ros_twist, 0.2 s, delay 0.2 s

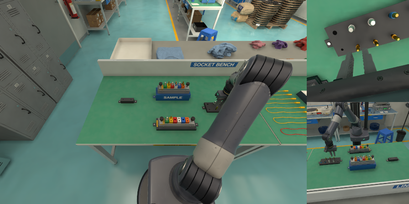R 499 -300 75, -1 0 -100, 0 -100 0, 21. Base. Head 0 52. Camera 17 152 713, 62 0 -78, 0 -100 0

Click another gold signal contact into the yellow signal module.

twist: {linear: {x: -0.002, y: 0.001, z: -0.071}, angular: {x: 0.00, y: 0.00, z: 0.00}}
gripper: {position: 0.021}
cmd_vel: {linear: {x: 0.000, y: 0.000}, angular: {z: 0.00}}
head: {pan: 0.00, tilt: 0.00}
